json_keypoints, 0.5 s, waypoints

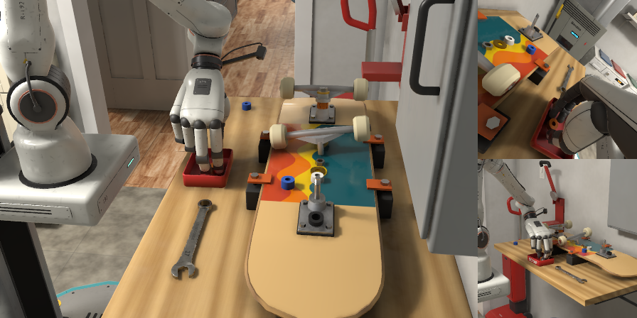R 421 17 29, 0 0 -100, 2 -100 0, 24, tips 21 44 177, 34 89 178, 9 89 178, -14 57 85, -31 57 77. Base. Camera 647 -903 573, -16 85 -50, 99 16 -4
{"arm": {"points": [421.3, 17.1, 148.8, 420.3, 38.9, 28.8, 421.0, -5.1, 28.9], "thumb": [20.8, 43.7, 176.7], "index": [33.8, 88.7, 178.2], "middle": [9.4, 89.2, 178.1], "ring": [-13.8, 56.9, 84.7], "little": [-30.9, 56.9, 77.2]}, "base": [0.0, 0.0, 0.000]}

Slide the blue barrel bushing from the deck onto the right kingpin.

{"arm": {"points": [430.1, 10.0, 207.2, 429.2, 31.9, 87.2, 430.3, -11.9, 87.2], "thumb": [20.9, 43.3, 176.7], "middle": [9.4, 88.6, 178.1], "ring": [-13.9, 57.1, 91.4], "little": [-29.8, 55.6, 83.7]}}
